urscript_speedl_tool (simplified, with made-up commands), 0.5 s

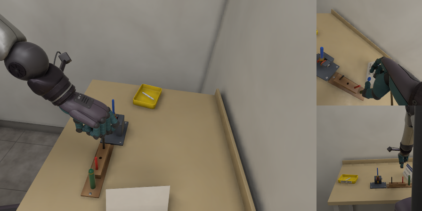R -111 424 403, 6 100 0, 100 -6 -6, 16, tips 17 24 106, 17 67 106, 6 43 74, -10 40 66, -22 39 59. Camera 582, 7 61 79, 99 -12 0

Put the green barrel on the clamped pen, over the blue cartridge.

speedl(in_tool([-0.095, -0.012, 0.101, 0.00, 0.00, 0.00]), a=5)
rq_move(219)
set_thumb([0.000, 0.005, 0.000])
set_index([-0.001, 0.005, 0.002])
set_middle([0.000, 0.000, 0.002])
set_ring([0.000, 0.000, 0.001])
set_little([-0.001, 0.000, 0.000])
